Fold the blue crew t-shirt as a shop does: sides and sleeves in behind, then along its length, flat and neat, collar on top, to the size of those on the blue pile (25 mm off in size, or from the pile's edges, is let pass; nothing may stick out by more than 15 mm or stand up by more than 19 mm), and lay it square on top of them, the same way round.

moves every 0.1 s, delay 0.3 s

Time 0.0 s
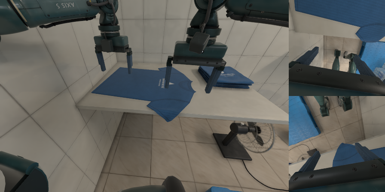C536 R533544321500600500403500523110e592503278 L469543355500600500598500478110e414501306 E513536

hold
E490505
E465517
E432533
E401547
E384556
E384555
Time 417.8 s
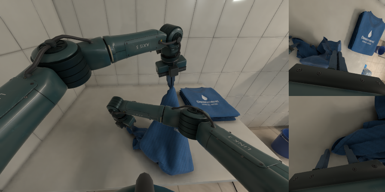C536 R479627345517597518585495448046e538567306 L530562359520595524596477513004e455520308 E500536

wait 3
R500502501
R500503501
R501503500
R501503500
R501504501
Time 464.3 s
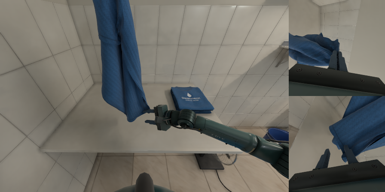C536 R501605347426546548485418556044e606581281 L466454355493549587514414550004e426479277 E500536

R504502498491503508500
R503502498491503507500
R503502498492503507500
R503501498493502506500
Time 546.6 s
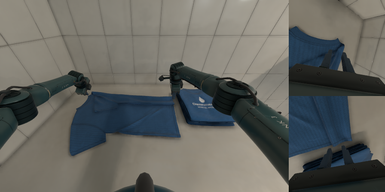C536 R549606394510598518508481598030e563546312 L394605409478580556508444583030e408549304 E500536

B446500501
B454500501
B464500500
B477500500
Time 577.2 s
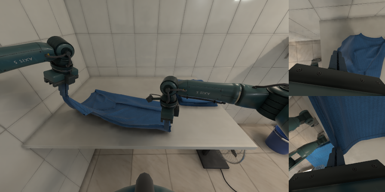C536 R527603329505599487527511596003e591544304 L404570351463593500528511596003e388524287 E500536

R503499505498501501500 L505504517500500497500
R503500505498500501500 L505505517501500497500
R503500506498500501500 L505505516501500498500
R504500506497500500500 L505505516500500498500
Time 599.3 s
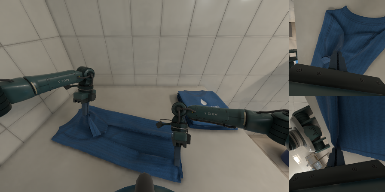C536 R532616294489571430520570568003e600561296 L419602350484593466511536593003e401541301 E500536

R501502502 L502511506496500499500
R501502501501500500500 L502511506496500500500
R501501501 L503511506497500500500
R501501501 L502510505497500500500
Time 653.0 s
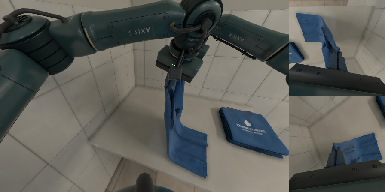C536 R549548379499590543581526448004e594523300 L519547332494593537419474552004e449510305 E500536

R502493495500509502500 L490493505501508502500
R503494495500509502500 L489493506501509502500
R503494494501510502500 L488494507501510502500
R503495493501510503500 L489495507501510502500
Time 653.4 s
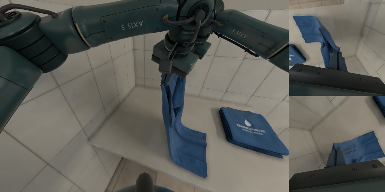C536 R550544377501589545575529441004e594522299 L515544334495592538425471560004e445509305 E500536

R503496492501510503500 L489496507501510502500
R503497492501510502500 L490497507501510502500
R502498492501510502500 L491498507501510502500
R503499492500510502500 L491499507501510502500
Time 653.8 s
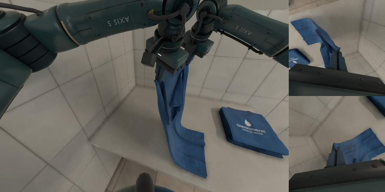C536 R551542374504589545565532431004e596521298 L510542337498592540436468569004e439509305 E500536

R503500491500510502500 L492500507501509502500
R503500491501510502500 L493500507501509502500
R503500491501510502500 L493500507501510502500
R502500491501509502500 L493500508501510502500
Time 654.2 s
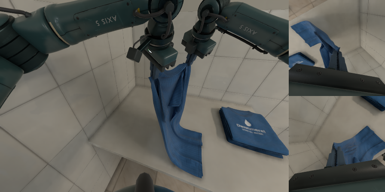C536 R552541371509589545552535422004e597521297 L506541340501591542448465578004e434511305 E500536

R502500491501509501500 L494500508501509502500
R502499491501509501500 L495499508501509502500
R502499491501509502500 L495499507501509501500
R501500491501509502500 L496500507501508501500
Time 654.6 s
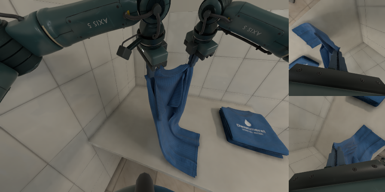C536 R553541367513588545540537416004e599520296 L503541343505590543461462584004e430512305 E500536

R501500491501508501500 L496500507501508501500
R501500492500507501500 L497500506501507501500
R501500492500507501500 L497500505501507501500
R500500493501506501500 L498500505501506501500
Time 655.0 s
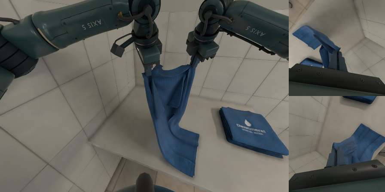C536 R554541363517588545527540412004e599520295 L501541347508590543473461588004e427514305 E500536

R500500496501504501500
L500499501500501501500
hold
L500500500
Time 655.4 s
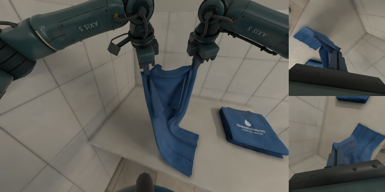C536 R554541360520587544518541411004e600520295 L500541349511589543482459589004e425515305 E500536

hold
hold
hold
hold
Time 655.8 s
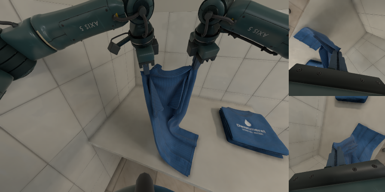C536 R554541360520588544517541410004e600520295 L500541349511590543482459590004e426514305 E500536

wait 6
B499498496
B498493483
B496485466
B493478451
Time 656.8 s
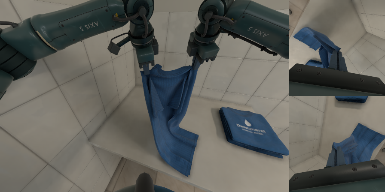C536 R554541360520588544518541410004e600520295 L500541349511590543482459590004e426514305 E500536

B491473441
B491471436
B491472437
B492476444
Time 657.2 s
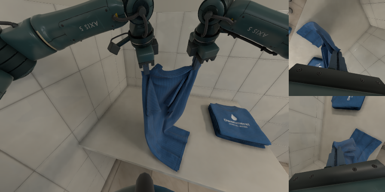C536 R554541360520588544518541410004e603520292 L500541349511590543482459590004e430514306 E500536

B494481456
B496488473
B498495489
hold
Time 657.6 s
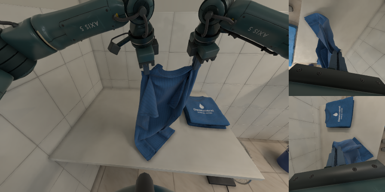C536 R554541360519588544518541411004e601520293 L500541349510590543483459590004e427514306 E500536

hold
hold
hold
hold
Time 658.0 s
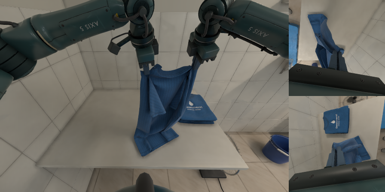C536 R554541360520588544518541411004e600520295 L500541349511590543482459589004e426514305 E500536

hold
hold
hold
hold
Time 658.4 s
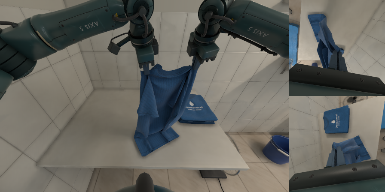C536 R554541360520588544518541410004e600520295 L500541349511590543482459590004e426514305 E500536

hold
hold
hold
hold
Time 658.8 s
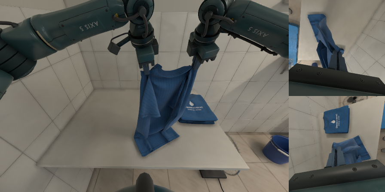C536 R554541360520588544518541410004e600520295 L500541349511590543482459590004e426514305 E500536

hold
hold
hold
hold
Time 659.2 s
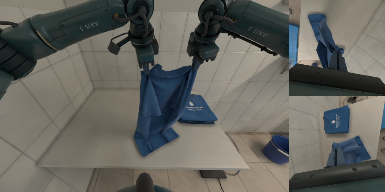C536 R554541360520588544518541410004e600520295 L500541349511590543482459590004e426514305 E500536

hold
hold
hold
hold
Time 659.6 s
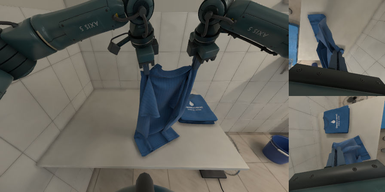C536 R554541360520588544518541410004e600520295 L500541349511590543482459590004e426514305 E500536

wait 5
B499501500
B496505497
B490511493
B484518489
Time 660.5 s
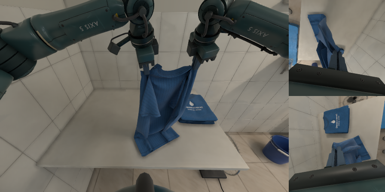C536 R554541360520588544518541410004e600520295 L500541349511590543482459590004e426514305 E500536

B479524485
B475529482
B472533480
B471534480
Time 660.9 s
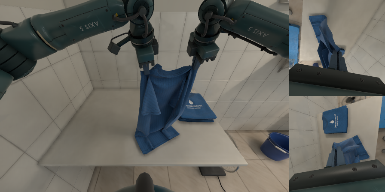C536 R554542360520588544518541410004e599520293 L500541349510590543482459590004e425514304 E500536

B471534479
B473532480
B475529482
B479524485
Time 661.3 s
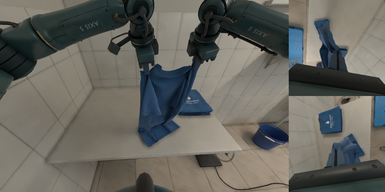C536 R554541360520588544518541411004e599520293 L500541349511590543482459590004e425514304 E500536

B484519488
B489513492
hold
hold
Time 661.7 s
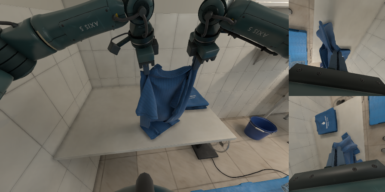C536 R554541360520587544518541411004e600520294 L500541349511590543482459589004e425514305 E500536

hold
hold
hold
hold
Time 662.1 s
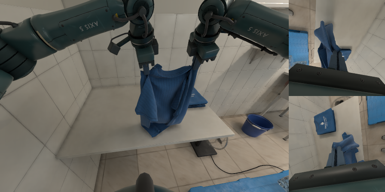C536 R554541360520588544518541410004e600520295 L500541349511590543482459590004e426514305 E500536

hold
hold
hold
hold
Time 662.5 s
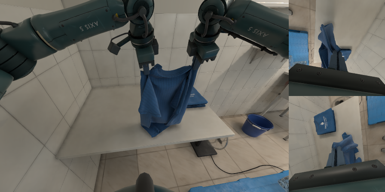C536 R554541360520588544518541411004e600520295 L500541349511590543482459590004e426514305 E500536

hold
hold
hold
hold
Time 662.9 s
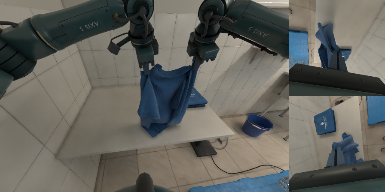C536 R554541360520588544518541410004e600520295 L500541349511590543482459590004e426514305 E500536

hold
hold
hold
hold
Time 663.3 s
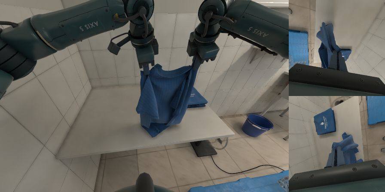C536 R554541360520588544518541410004e600520295 L500541349511590543482459590004e426514305 E500536

hold
hold
hold
hold
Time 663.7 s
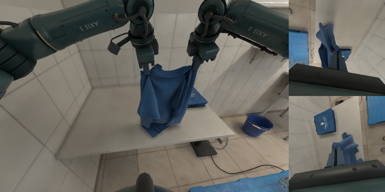C536 R554541360520588544518541410004e600520295 L500541349511590543482459590004e426514305 E500536

hold
hold
hold
hold
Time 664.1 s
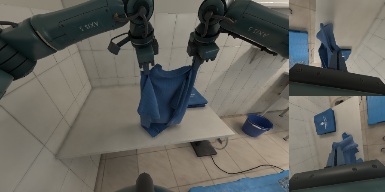C536 R554541360520588544518541410004e600520295 L500541349511590543482459590004e426514305 E500536

hold
hold
hold
hold
